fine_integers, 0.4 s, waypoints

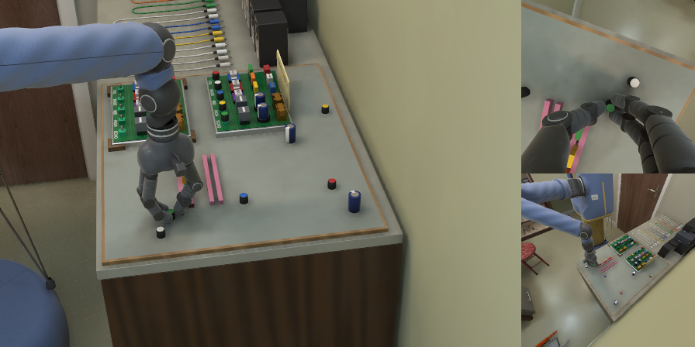R 674 -351 35, 0 0 -100, -92 -40 1, 6, tips 0 -15 177, 15 14 178, -15 12 179. Base. Camera 878 -1715 1112, -1 81 -59, 100 0 -3
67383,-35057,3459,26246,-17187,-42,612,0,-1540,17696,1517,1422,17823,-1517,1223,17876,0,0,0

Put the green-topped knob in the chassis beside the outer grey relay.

67273,-34873,4591,26250,-17188,-46,0,0,-740,17396,1517,771,17579,-1517,713,17586,3,2,0
